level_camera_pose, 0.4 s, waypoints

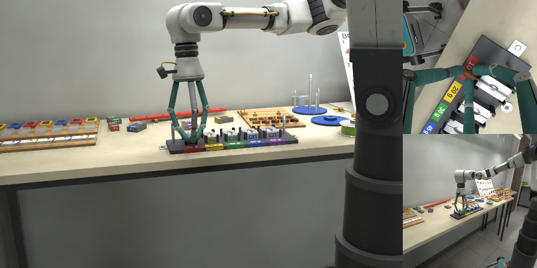R -33 304 1063, 3 99 -11, -21 11 97, 13, tips 0 -16 199, 10 5 201, -10 4 201. Base. Camera 342, -1 27 96, 100 3 0
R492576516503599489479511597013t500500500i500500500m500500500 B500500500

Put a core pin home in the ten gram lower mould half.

R492577516503599490479511597000i491499497m509499497
